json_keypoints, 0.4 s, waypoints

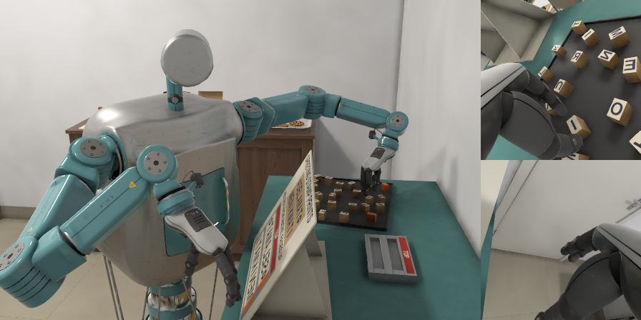R 468 -239 176, 0 0 -100, 100 0 0, 96, tips 15 -12 123, 21 106 124, 4 106 125. L 306 571 56, -1 0 -100, 2 100 0, 18, tips 15 -24 124, 15 -70 125, 6 -43 74. Base. Camera 1032 -710 650, -68 66 -32, 71 71 -3
{"right": {"points": [468.1, -239.0, 296.1, 410.1, -238.8, 176.1, 526.1, -238.6, 176.1], "thumb": [15.0, -12.0, 123.1], "index": [21.2, 105.6, 124.3], "middle": [4.0, 106.3, 125.3]}, "left": {"points": [306.4, 570.9, 175.9, 306.0, 590.1, 55.9, 305.3, 552.3, 55.9], "thumb": [15.1, -23.6, 124.2], "index": [15.3, -69.6, 125.4], "middle": [6.4, -43.4, 73.9]}, "base": [0.0, 0.0, 0.000]}

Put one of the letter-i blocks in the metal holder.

{"right": {"points": [468.2, -238.9, 296.1, 410.2, -238.7, 176.1, 526.2, -238.6, 176.1]}, "left": {"points": [305.3, 566.2, 155.9, 304.8, 583.4, 36.0, 304.5, 549.3, 35.9], "thumb": [15.1, -27.1, 124.2], "index": [15.3, -65.6, 125.4], "middle": [6.3, -42.9, 74.0]}}
